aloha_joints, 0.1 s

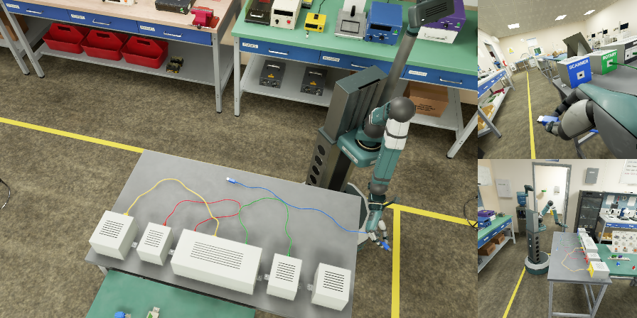R joints 39 26 139 -48 68, 489 -297 915, 83 5 -56, 6 -100 0, 3, tips 17 34 125, 17 59 126, 7 45 63. Torso joints 581. Base. Camera 775 -1163 2369, -53 31 -79, 51 86 0
[0.676, 0.455, 2.424, -0.846, 1.185, 0.03, 0.017, 0.034, 0.125, 0.017, 0.059, 0.126, 0.007, 0.045, 0.063, 0.581, 0.000, 0.000, 0.000]

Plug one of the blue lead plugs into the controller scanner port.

[0.709, 0.432, 2.425, -0.824, 1.185, 0.00, 0.020, 0.061, 0.113, 0.021, 0.032, 0.114, 0.007, 0.045, 0.062, 0.581, 0.000, 0.000, 0.000]
